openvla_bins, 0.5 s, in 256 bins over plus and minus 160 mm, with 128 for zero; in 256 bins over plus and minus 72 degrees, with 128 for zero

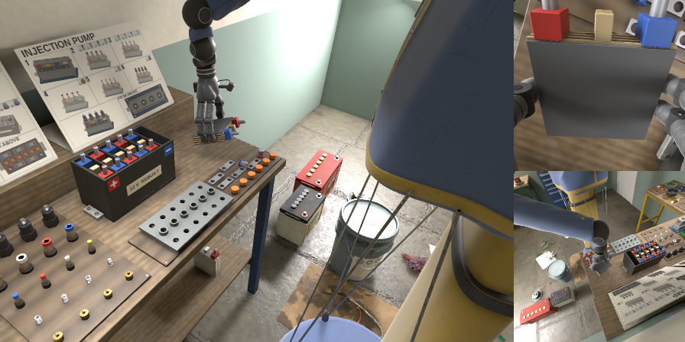R -145 -152 1219, 6 83 55, -24 55 -80, 113, tips 0 -69 178, 15 67 178, -15 67 178. Base. Camera 1565, 9 -79 -61

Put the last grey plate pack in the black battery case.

119 127 131 116 168 131 164 128 128 128 128 128 128 128 128 128 128 128 128
